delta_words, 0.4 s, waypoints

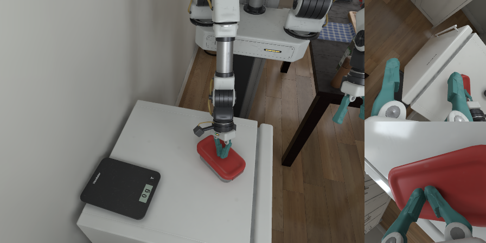R 138 720 480, 4 89 -46, -56 40 72, 0. L 439 496 445, 0 91 -42, -96 -12 -26, 72. Camera 798, 1 76 65, 100 -1 0

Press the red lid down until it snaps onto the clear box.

R left 1 down 1 away 1 tipaway 1 L down 1 near 2 tipaway 0
